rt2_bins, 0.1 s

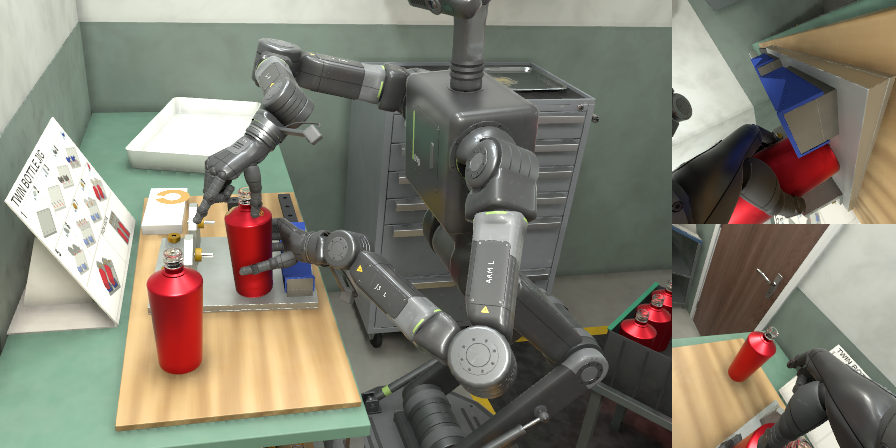R 492 136 226, 17 10 -98, 86 47 20, 71, tips 16 -12 122, 15 106 124, 6 44 74, -10 40 66, -22 39 59. L 451 74 98, 95 -13 -30, 14 99 4, 70, tips 16 -3 125, 20 -90 128, 4 -85 126, -13 -87 122, -28 -98 106. Base. Camera 554 1194 762, -21 -86 -46, -98 21 5

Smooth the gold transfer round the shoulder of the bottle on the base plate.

0 128 129 132 128 128 128 77 128 128 128 128 128 128 128 128 128 128 128 128 128 128 128 128 128 128 128 128 128 109 128 128 128 128 128 128 128 128 128 128 124 128 129 127 127 128 128 128
